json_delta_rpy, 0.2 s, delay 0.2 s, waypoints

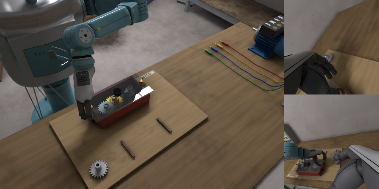R 436 -205 293, -12 82 -56, 98 0 -21, 96, tips 15 -12 123, 21 106 124, 4 106 125. L 619 -16 91, 0 0 -100, -93 36 0, 35, tips 18 -21 124, 24 -72 125, 6 -71 126. Camera 1074 -132 655, -55 39 -74, 56 83 3

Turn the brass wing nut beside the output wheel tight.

{"right": {"position": {"x": -0.2, "y": 0.9, "z": 0.1}}, "left": {"position": {"x": -1.2, "y": 11.2, "z": -0.2}, "rotation": {"roll": 0.0, "pitch": 0.0, "yaw": -1.0}, "grip": 0.40, "thumb": {"thumb_x": -3.5, "thumb_y": 3.5, "thumb_z": 0.0}, "index": {"index_x": 0.0, "index_y": 0.1, "index_z": 0.0}, "middle": {"middle_x": 0.0, "middle_y": 0.5, "middle_z": 0.0}}}
